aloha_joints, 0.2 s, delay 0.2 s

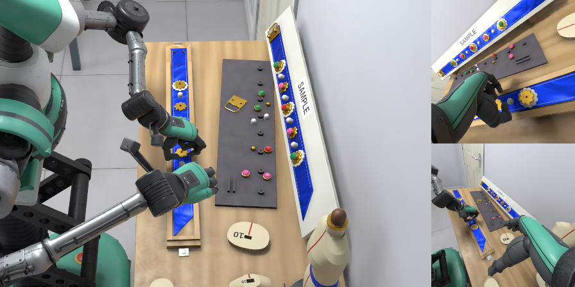R joints 74 97 -53 123 128 -61 -6, 391 -242 277, -21 37 -91, 80 60 6, 96, tips 15 -12 123, 21 106 124, 4 106 125, -13 107 122, -28 104 102. L joints 67 40 -87 129 23 -99 99, 406 69 41, -1 0 -100, -97 -25 1, 13, tips 18 -27 106, 18 -67 108, 7 -44 74, -10 -40 65, -21 -39 60. Torso joints 207. Base. Camera 394 -1116 1305, 6 70 -71, 100 -6 2
[1.171, 0.692, -1.511, 2.248, 0.407, -1.724, 1.726, 0.14, 0.018, -0.027, 0.106, 0.018, -0.067, 0.108, 0.007, -0.044, 0.074, -0.010, -0.040, 0.065, -0.021, -0.039, 0.060, 1.297, 1.688, -0.928, 2.154, 2.232, -1.063, -0.113, 1.00, 0.015, -0.012, 0.123, 0.021, 0.106, 0.124, 0.004, 0.106, 0.125, -0.013, 0.107, 0.122, -0.028, 0.104, 0.102, 0.207, 0.000, 0.000, 0.000]

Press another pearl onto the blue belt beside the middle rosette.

[1.262, 0.885, -1.421, 2.186, 0.561, -1.464, 1.446, 0.14, 0.017, -0.026, 0.107, 0.017, -0.067, 0.108, 0.007, -0.044, 0.073, -0.010, -0.040, 0.066, -0.021, -0.039, 0.060, 1.295, 1.687, -0.930, 2.153, 2.231, -1.062, -0.114, 1.00, 0.015, -0.012, 0.123, 0.021, 0.106, 0.124, 0.004, 0.106, 0.125, -0.013, 0.107, 0.122, -0.028, 0.104, 0.102, 0.207, 0.000, 0.000, 0.000]
